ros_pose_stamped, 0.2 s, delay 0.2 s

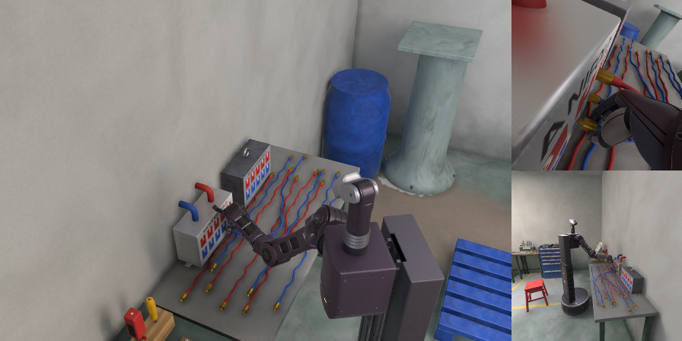R 369 -604 48, 37 -2 -93, -58 -78 -21, 12, tips 11 27 105, 20 52 106, 6 51 106, -9 36 47, -18 35 43. Base. Camera 367 852 1508, -6 -78 -62, -99 10 -3
pose: {position: {x: 0.3689, y: -0.6044, z: 0.0483}, orientation: {x: -0.926, y: 0.326, z: -0.183, w: 0.051}}
gripper: {position: 0.0121}
thumb: {thumb_x: 0.0107, thumb_y: 0.0267, thumb_z: 0.1047}
index: {index_x: 0.0199, index_y: 0.0517, index_z: 0.1057}
middle: {middle_x: 0.0055, middle_y: 0.0511, middle_z: 0.1062}
ring: {ring_x: -0.0087, ring_y: 0.0363, ring_z: 0.0472}
little: {little_x: -0.0183, little_y: 0.0351, little_z: 0.0427}
base: {forward: 0.0000, left: 0.0000, turn_left: 0.000}

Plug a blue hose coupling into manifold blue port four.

pose: {position: {x: 0.3763, y: -0.6052, z: 0.0502}, orientation: {x: -0.924, y: 0.338, z: -0.171, w: 0.053}}
gripper: {position: 0.0000}
thumb: {thumb_x: 0.0204, thumb_y: 0.0724, thumb_z: 0.0731}
index: {index_x: 0.0155, index_y: 0.0269, index_z: 0.0931}
middle: {middle_x: 0.0037, middle_y: 0.0259, middle_z: 0.0901}
ring: {ring_x: -0.0090, ring_y: 0.0357, ring_z: 0.0468}
little: {little_x: -0.0183, little_y: 0.0351, little_z: 0.0437}
